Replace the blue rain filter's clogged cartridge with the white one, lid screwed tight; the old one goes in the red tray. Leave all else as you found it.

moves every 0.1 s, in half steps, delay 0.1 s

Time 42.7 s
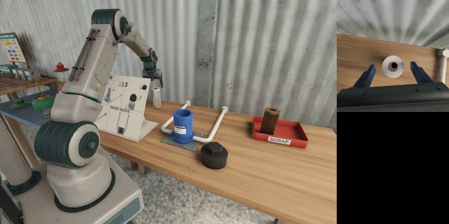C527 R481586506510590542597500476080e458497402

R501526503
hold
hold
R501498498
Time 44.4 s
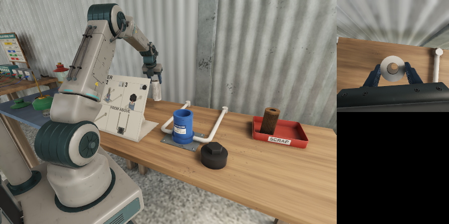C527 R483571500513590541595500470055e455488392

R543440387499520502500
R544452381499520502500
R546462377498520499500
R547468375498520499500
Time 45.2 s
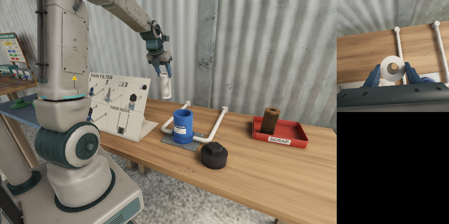C527 R501553452523590537584501446055e449469354

R548476374498520499500
R548480374497520501500
R548484374499520502500
R544492385500518500500
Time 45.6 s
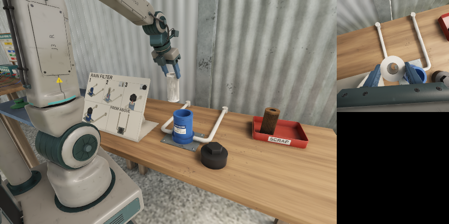C527 R511548426528590532576500435055e443467338

R536504404498514499500
R525518434498510499500
R515528465500508500500
R506524489500504500500
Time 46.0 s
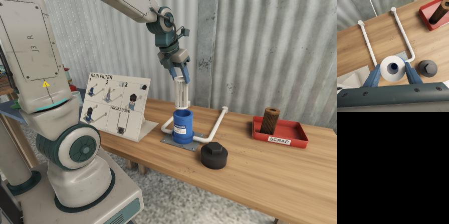C527 R518549409531590530569500428055e441467332

R501512498
hold
R501500498
hold
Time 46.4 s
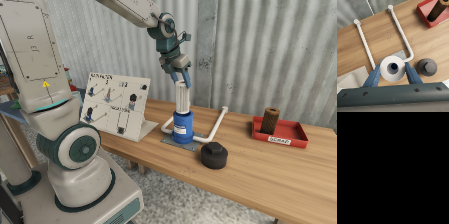C527 R518552408531590529569500427055e441467333

hold
R500516500
R500538500
R500560500
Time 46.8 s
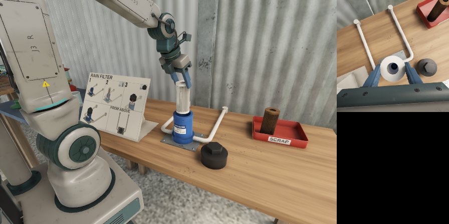C527 R518554408531590529569500427055e442467334

R500572500
R500580500
R502580501
R500572500
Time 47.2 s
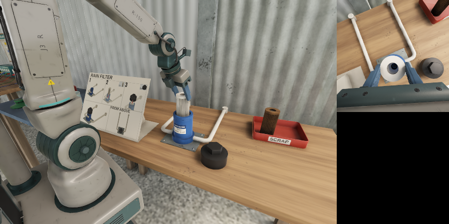C527 R518569408531590530569500427055e447467341

R501560498
R500542500
R500528500
R498514499
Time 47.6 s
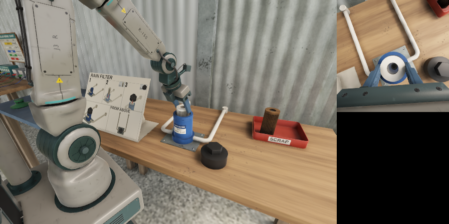C527 R518580408531590530569500427055e451468347

hold
hold
hold
R500502500499502502525
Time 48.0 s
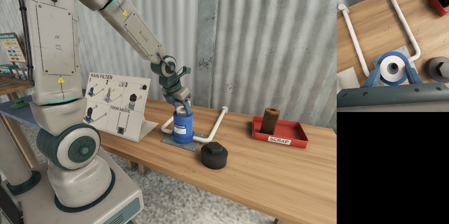C527 R518581408531590530569500427055e451468347

R500498500
R500476500498500499500
R500454496496494498500
R513448480489478499500
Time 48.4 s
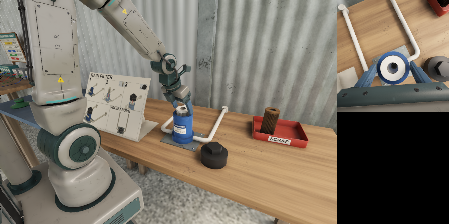C527 R518577408531590529569499428080e449468345

R532460458478460499500
R550486434470444500500
R561508417466432500500
R569526406465424502500
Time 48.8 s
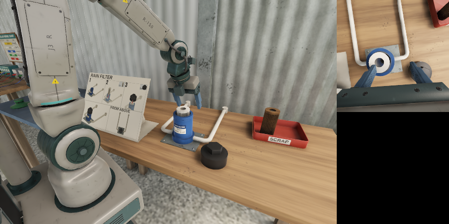C527 R527573396522595521590488458080e451468344

R572536400466418504500
R570548404468418508500
R563558413472420510500
R547564434476428510500e580532537
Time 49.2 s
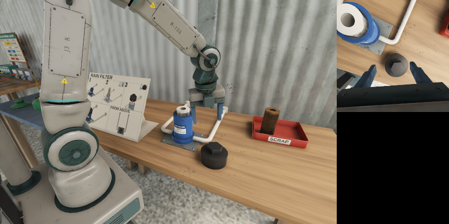C527 R541582377508599508598491515080e467472351

R528564456484440509500
R514554478490458506500
R506542489493474505500
R502522496496486503500
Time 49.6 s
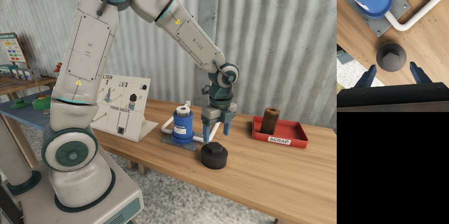C527 R544593370500600501588500547080e478477356

R500508500
hold
hold
hold
hold
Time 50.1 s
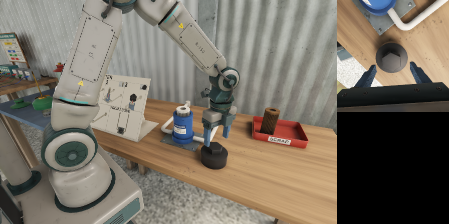C527 R544594370500600500587500549080e479478356

R498522499498500499493
R496544498498500499489
R496552500500500500500
R496542498
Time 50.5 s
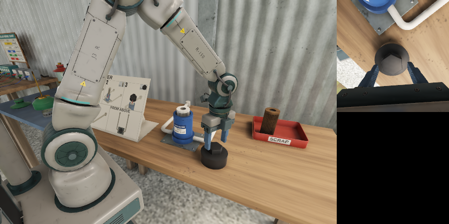C527 R544601370500600500587500549069e482480358

R498524499
hold
hold
hold
R498500499500500500472
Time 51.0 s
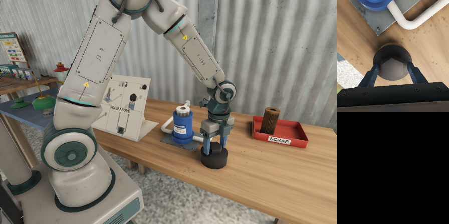C527 R544604370500600500587500549069e484481358

hold
hold
hold
R500488500
R500466500500496500500
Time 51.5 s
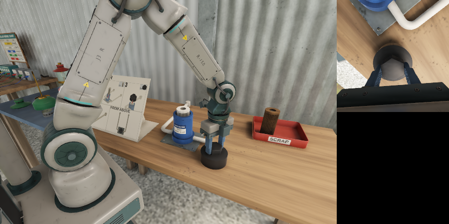C527 R543604370500600500587500549049e483481358

R500440500500482500500
R498418504500458500500
R494406506500438500500
R489400512501428498500
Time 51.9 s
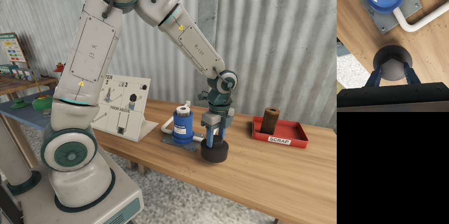C527 R543591371500600500576500565049e476476353

R484402521501426498500
R478406532498426499500
R472414544498426499500
R462424554500426500500
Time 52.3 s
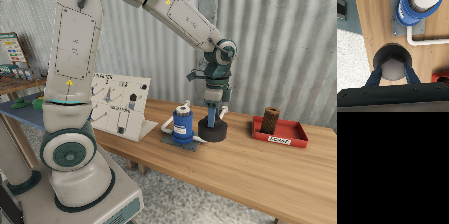C527 R540572375500600500534500594049e465471347

R454440564500426500500
R449456573500426500500
R445468580500426500500
R443476580500426500500
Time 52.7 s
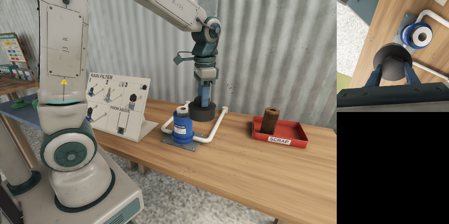C527 R531560389500600500482500598049e459469347

R448486570500436500500
R465498552500454500500e504500500
R477506533500470500500e520502488
R484508525500474500500e528504481
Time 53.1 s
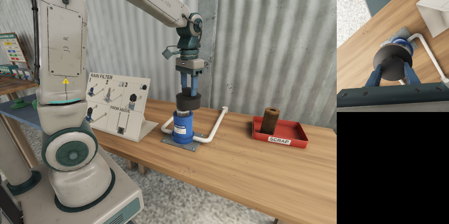C527 R522558402500600499444501583049e459469347

R481506526500474500500e529506479
R482516524500476500500e535508482
R489534517502478501500e540510485
R495544509502484501500e541510488
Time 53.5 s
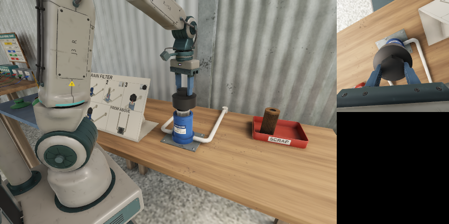C527 R518561407500600499431501572049e466471343

R496542503e533510493
R497528501
hold
hold
